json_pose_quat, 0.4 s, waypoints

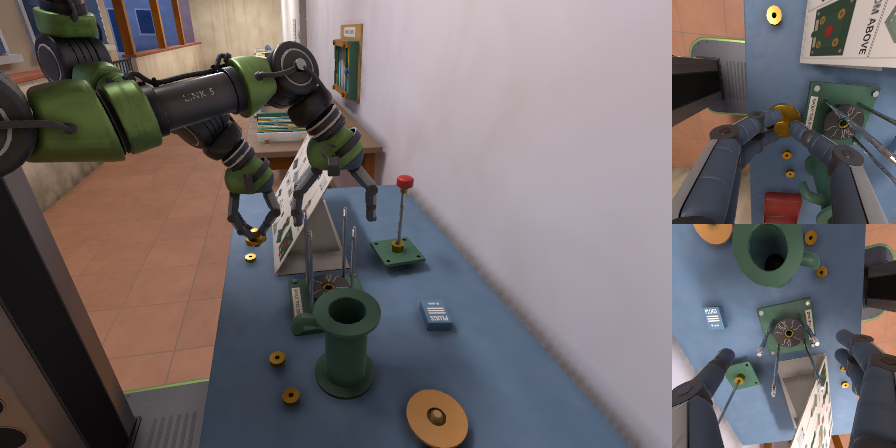R 485 -52 978, 0 -1 -100, -99 14 -1, 112, tips 0 -65 145, 12 64 146, -12 64 146. L 341 58 900, 0 0 -100, 100 -2 0, 7, tips 0 13 145, 12 -11 147, -12 -10 146. Base. Camera 378 -580 1259, 18 86 -49, 98 -20 1
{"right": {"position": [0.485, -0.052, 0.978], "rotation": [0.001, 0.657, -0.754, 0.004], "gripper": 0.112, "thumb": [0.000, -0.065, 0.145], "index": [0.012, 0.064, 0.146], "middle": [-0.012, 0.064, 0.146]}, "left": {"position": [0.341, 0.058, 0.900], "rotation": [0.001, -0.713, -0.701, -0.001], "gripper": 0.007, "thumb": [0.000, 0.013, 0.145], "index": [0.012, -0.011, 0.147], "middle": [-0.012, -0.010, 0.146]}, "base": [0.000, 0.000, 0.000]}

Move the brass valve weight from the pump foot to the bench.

{"right": {"position": [0.485, 0.006, 0.987], "rotation": [-0.002, 0.701, -0.713, 0.002]}, "left": {"position": [0.309, 0.125, 0.792], "rotation": [0.001, -0.714, -0.700, 0.000], "gripper": 0.000, "thumb": [0.000, -0.001, 0.139], "index": [0.012, 0.002, 0.142], "middle": [-0.012, -0.001, 0.142]}}
